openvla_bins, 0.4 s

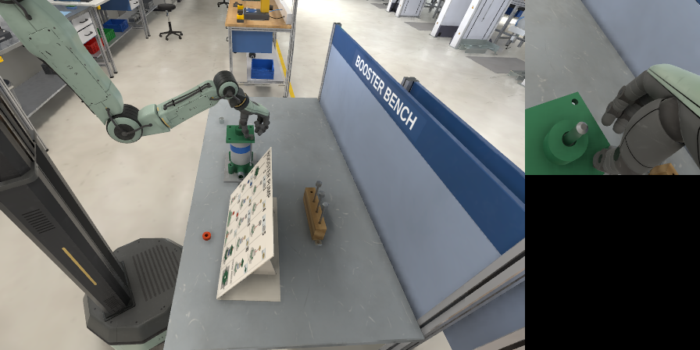R -36 -176 1053, -5 73 68, 83 -35 43, 35, tips 18 25 150, 30 78 150, 8 79 150, -13 48 80. Base. Camera 808, 4 -73 -68

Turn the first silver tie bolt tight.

144 134 123 128 128 128 54 128 132 127 128 128 128 128 128 128 128 128 128 128 128 128
